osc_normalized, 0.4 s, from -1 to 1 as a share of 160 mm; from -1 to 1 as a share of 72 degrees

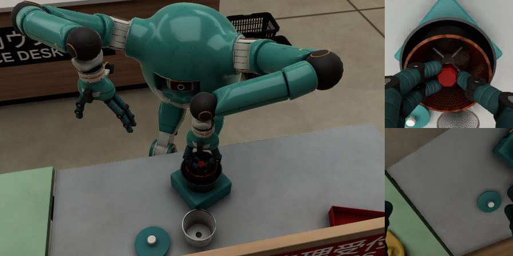R 493 -92 1030, 0 0 -100, 0 100 0, 126, tips 0 -75 146, 12 74 147, -12 74 147. L 440 162 858, 0 0 -100, -3 100 0, 15, tips 0 16 145, 12 -16 146, -12 -15 146. Base. Camera 1041 297 1696, -65 -18 -74, -26 96 0

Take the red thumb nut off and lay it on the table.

[0.000, 0.000, 0.000, 0.000, 0.000, 0.000, -1.00, 0.000, 0.000, 0.000, 0.000, 0.000, 0.000, 0.000, 0.000, 0.000, 0.042, 0.104, 0.193, 0.000, 0.000, -0.096, 1.00, 0.000, 0.000, 0.000, 0.000, 0.000, 0.000, 0.000, 0.000, 0.000, 0.000, 0.000, 0.000]
